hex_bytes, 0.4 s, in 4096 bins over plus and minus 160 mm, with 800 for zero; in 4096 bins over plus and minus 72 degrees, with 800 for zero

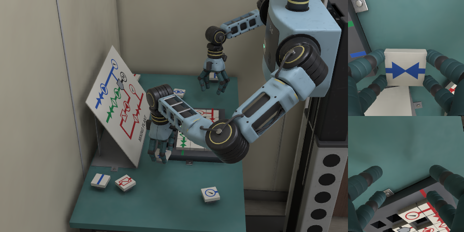R 155 951 1608, -2 98 -20, 82 -9 -56, 54, tips 18 -35 131, 19 35 131, -19 35 131, -19 -35 131. L -46 944 1177, 0 100 0, -30 0 -95, 43, tips 19 29 131, 19 -30 131, -19 -30 131, -19 29 130. Base. Camera 1808, 0 56 83, 100 1 0

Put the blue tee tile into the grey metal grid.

BED515739896865BDE82D8008008008008008008008008008008008007C25278047FF807734C06800800800800800800800800800800800800800800800
